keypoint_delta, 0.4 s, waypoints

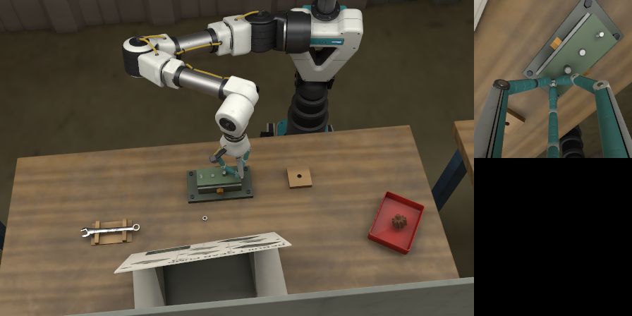R -25 1349 798, 0 100 1, -28 -1 96, 9, tips 0 -10 199, 10 6 199, -10 6 199. Base. Camera 1423, -1 85 53, 100 2 0

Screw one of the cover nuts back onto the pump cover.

R500499501482501510519501488t500510496i485491494m515490494
